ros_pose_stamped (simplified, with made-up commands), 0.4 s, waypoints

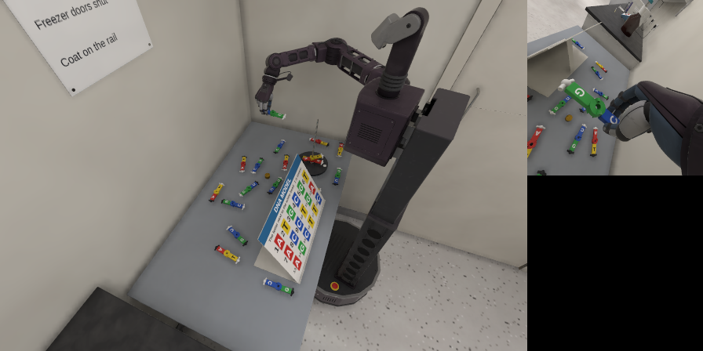R 505 8 1111, 0 0 -100, -12 99 0, 14, tips 12 25 104, 20 51 105, 6 51 106, -8 36 47, -18 35 42. Base. Camera -70 741 1752, 42 -50 -76, -80 -60 -5
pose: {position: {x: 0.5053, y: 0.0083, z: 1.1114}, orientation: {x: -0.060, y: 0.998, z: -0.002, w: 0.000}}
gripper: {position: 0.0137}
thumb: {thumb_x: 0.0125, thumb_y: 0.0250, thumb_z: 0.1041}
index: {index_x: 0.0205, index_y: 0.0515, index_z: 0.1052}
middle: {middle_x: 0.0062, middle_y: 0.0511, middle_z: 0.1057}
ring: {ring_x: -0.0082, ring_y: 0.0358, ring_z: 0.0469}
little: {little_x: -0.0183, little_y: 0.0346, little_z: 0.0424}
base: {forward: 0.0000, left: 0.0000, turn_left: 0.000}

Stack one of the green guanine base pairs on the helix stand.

pose: {position: {x: 0.4696, y: 0.0012, z: 1.1241}, orientation: {x: -0.223, y: 0.975, z: 0.001, w: 0.001}}
gripper: {position: 0.0005}
thumb: {thumb_x: 0.0130, thumb_y: 0.0441, thumb_z: 0.0972}
index: {index_x: 0.0192, index_y: 0.0428, index_z: 0.1022}
middle: {middle_x: 0.0046, middle_y: 0.0409, middle_z: 0.1014}
ring: {ring_x: -0.0083, ring_y: 0.0360, ring_z: 0.0467}
little: {little_x: -0.0181, little_y: 0.0347, little_z: 0.0424}
base: {forward: -0.0002, left: 0.0000, turn_left: 0.000}
